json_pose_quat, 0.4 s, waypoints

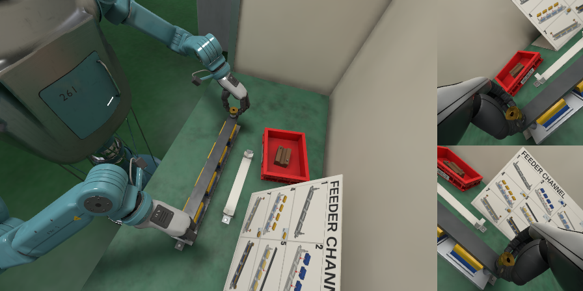R 526 -217 108, 0 0 -100, 100 0 0, 24, tips 15 28 124, 21 67 125, 4 67 125. L 526 215 109, 0 -1 -100, -100 0 0, 24, tips 15 -29 124, 21 -67 125, 4 -68 125. Base. Camera 642 -284 634, -18 53 -83, 94 35 3
{"right": {"position": [0.526, -0.217, 0.108], "rotation": [0.000, 0.707, 0.708, 0.000], "gripper": 0.024, "thumb": [0.015, 0.028, 0.124], "index": [0.021, 0.067, 0.125], "middle": [0.004, 0.067, 0.125]}, "left": {"position": [0.526, 0.215, 0.109], "rotation": [0.003, 0.706, -0.708, 0.003], "gripper": 0.024, "thumb": [0.015, -0.029, 0.124], "index": [0.021, -0.067, 0.125], "middle": [0.004, -0.068, 0.125]}, "base": [0.000, 0.000, 0.000]}

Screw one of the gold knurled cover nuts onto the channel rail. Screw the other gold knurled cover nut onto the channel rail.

{"right": {"position": [0.526, -0.217, 0.102], "gripper": 0.009, "thumb": [0.017, 0.045, 0.119], "index": [0.020, 0.055, 0.122], "middle": [0.005, 0.062, 0.123]}, "left": {"position": [0.525, 0.215, 0.103], "gripper": 0.009, "thumb": [0.017, -0.047, 0.119], "index": [0.020, -0.056, 0.122], "middle": [0.004, -0.062, 0.123]}}
